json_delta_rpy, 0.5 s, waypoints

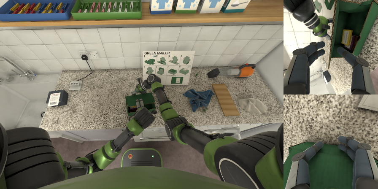R 593 29 63, 21 21 -95, 36 -93 -13, 39, tips 0 -29 146, 12 27 146, -12 27 146. L 423 15 203, 83 16 -53, -52 -10 -85, 31, tips 0 25 145, 12 -23 146, -12 -22 147. Base. Head 0 60. Camera 100 0 895, 50 0 -87, 0 -100 0

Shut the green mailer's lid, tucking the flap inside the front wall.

{"right": {"position": {"x": 0.1, "y": -0.3, "z": -0.2}, "thumb": {"thumb_x": 0.0, "thumb_y": 0.0, "thumb_z": -1.0}, "index": {"index_x": 0.0, "index_y": -0.1, "index_z": -0.2}, "middle": {"middle_x": 0.0, "middle_y": 0.9, "middle_z": -0.2}}, "left": {"position": {"x": 0.0, "y": -0.3, "z": -0.3}, "grip": 0.11, "thumb": {"thumb_x": 0.0, "thumb_y": -9.4, "thumb_z": 0.0}, "index": {"index_x": 0.0, "index_y": 9.2, "index_z": 0.0}, "middle": {"middle_x": 0.0, "middle_y": 9.2, "middle_z": 0.0}}, "base": {"forward": 0.0, "left": -0.1, "turn_left": 0.0}}
